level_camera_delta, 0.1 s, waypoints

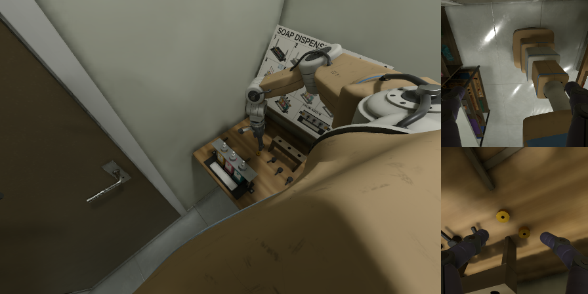R 188 645 482, 21 98 3, -18 0 98, 67, tips 0 -42 146, 0 42 147. L -382 220 23, 12 98 -14, 77 0 64, 126, tips 0 75 146, 0 -74 147. Base. Head -40 55. Camera 1584, 0 82 57, 100 0 0

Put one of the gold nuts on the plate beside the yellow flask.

R503501504500499500498t500502500i500497500 L499501501500500500500 B500500500 E501499
